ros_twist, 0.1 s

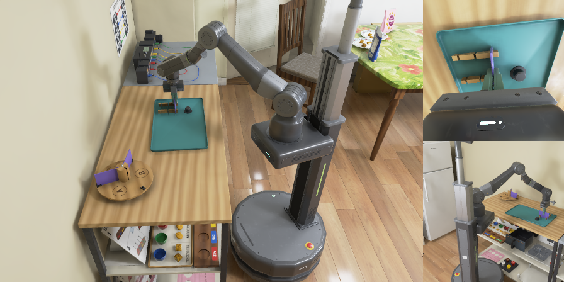R 423 -551 55, 0 1 -100, -96 30 1, 2. Base. Camera 834 1045 1089, -29 -72 -63, -93 37 0

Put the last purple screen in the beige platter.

twist: {linear: {x: 0.009, y: -0.002, z: 0.078}, angular: {x: 0.00, y: 0.00, z: 0.00}}
gripper: {position: 0.000}
cmd_vel: {linear: {x: 0.000, y: 0.000}, angular: {z: 0.00}}
